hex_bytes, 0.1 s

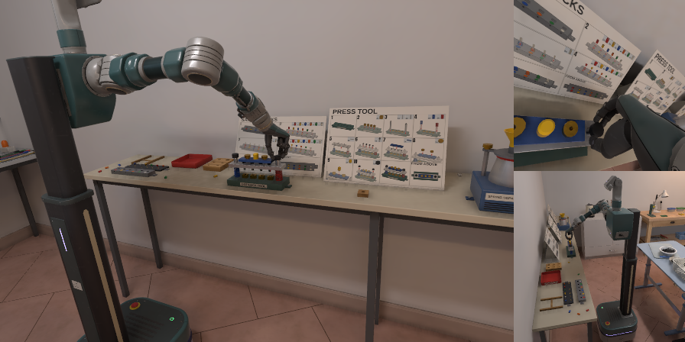R 52 328 1171, 0 100 -1, 80 0 60, 24, tips 15 27 124, 23 66 125, 4 66 126, -10 43 56, -22 42 51. Base. Camera 457, -2 31 95, 100 8 0

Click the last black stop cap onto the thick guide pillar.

8067FC7F3800800800A0B7FF7A380180186B8018098568028047ED82A8087F3827800800800
